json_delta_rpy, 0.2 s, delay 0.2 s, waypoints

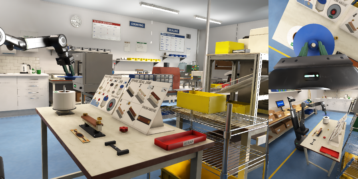R 563 235 288, 37 22 -90, 52 -85 1, 35. Base. Camera 153 -1117 350, 56 82 -11, 83 -56 3

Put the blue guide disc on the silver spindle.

{"arm": {"position": {"x": -7.6, "y": 91.4, "z": -15.0}, "rotation": {"roll": 0.4, "pitch": 0.1, "yaw": 8.0}, "grip": 0.01}, "base": {"forward": 0.1, "left": 0.2, "turn_left": 0.0}}
